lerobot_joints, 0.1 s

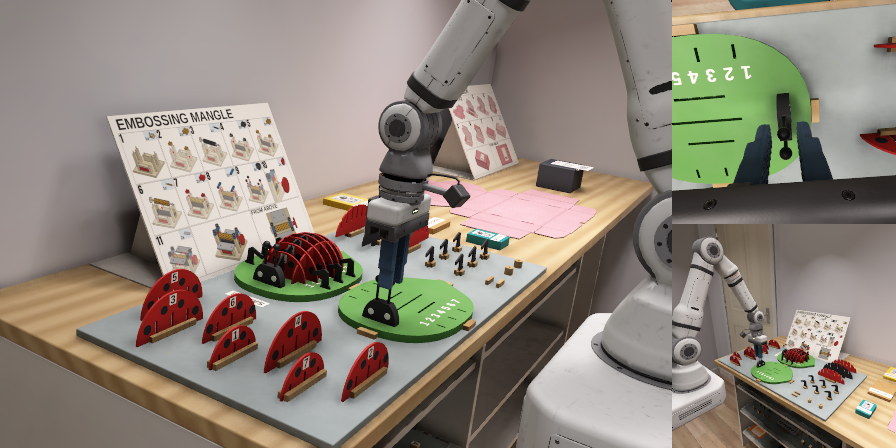R joints 0 19 133 0 28 -1, 435 -3 96, 0 0 -100, -2 100 0, 22. Torso joints 540. Base. Camera -6 884 459, 50 -82 -28, -83 -54 10
{"j1.pos": 0.3, "j2.pos": 18.7, "j3.pos": 132.8, "j4.pos": -0.4, "j5.pos": 28.2, "j6.pos": -0.8, "grip.pos": 20, "t1.pos": 539.8, "forward.pos": 0.0, "left.pos": 0.0, "turn_left.pos": 0.0}

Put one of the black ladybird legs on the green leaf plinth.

{"j1.pos": 1.5, "j2.pos": 16.1, "j3.pos": 132.2, "j4.pos": -0.4, "j5.pos": 31.5, "j6.pos": -4.5, "grip.pos": 20, "t1.pos": 539.8, "forward.pos": -0.1, "left.pos": 0.0, "turn_left.pos": 0.0}
